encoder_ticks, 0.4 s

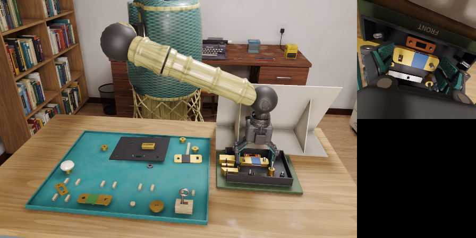R joints 102 9 66 85 105 70 -89, 762 145 37, 0 -1 -100, 34 94 -1, 104. Torso joints 624. Base. Camera 1492 -305 641, -85 21 -48, 24 97 0
3214,2150,2795,3017,3244,2840,1032,104,624,0,0,2048

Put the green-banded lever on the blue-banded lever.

3248,2196,2807,3047,3264,2870,1010,112,624,0,0,2048
